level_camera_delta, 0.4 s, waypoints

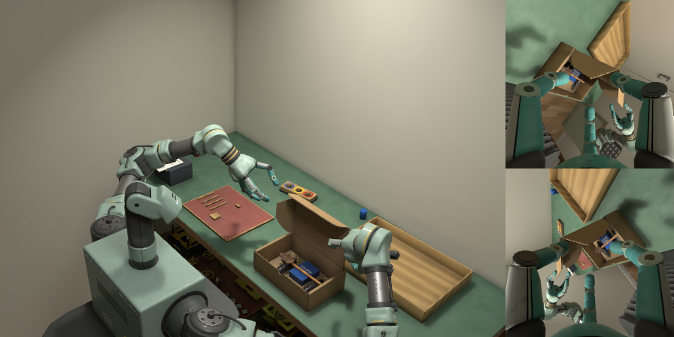R 290 980 1175, -5 69 72, -68 50 -53, 70, tips 0 -43 147, 37 21 147, -37 21 147. L 63 981 1451, 70 70 -18, 65 -51 56, 71, tips 0 43 147, 38 -22 146, -38 -22 147. Base. Camera 2016, 1 52 85, 100 -2 0

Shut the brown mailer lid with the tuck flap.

R514484504490496513514t500492500i507505500m493504500 L506483514489503511515t500508500i507496500m493496500 B500500500
